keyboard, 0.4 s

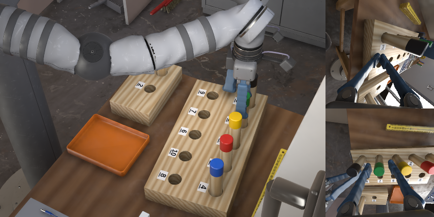R 146 942 884, -1 100 0, -24 -1 -97, 54. L 127 1004 998, -25 75 -62, -27 -66 -70, 0. Camera 1073, -4 73 68, 100 5 0

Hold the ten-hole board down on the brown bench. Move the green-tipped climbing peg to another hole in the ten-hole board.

R> f18 x40 L> f5
